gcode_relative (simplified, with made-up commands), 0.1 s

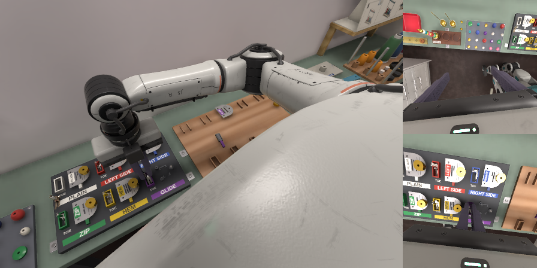R 404 -98 37, -1 0 -100, -22 -97 0, 8. L 357 421 304, 0 0 -100, 0 -100 0, 128. Base. Head -42 52. Camera 126 -50 511, 46 -41 -79, -67 -74 0

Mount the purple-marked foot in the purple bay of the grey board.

T1 G91 G1 X0.1 Y0.4 Z-0.4 A0.0 B-0.4 C0.0 S6.1
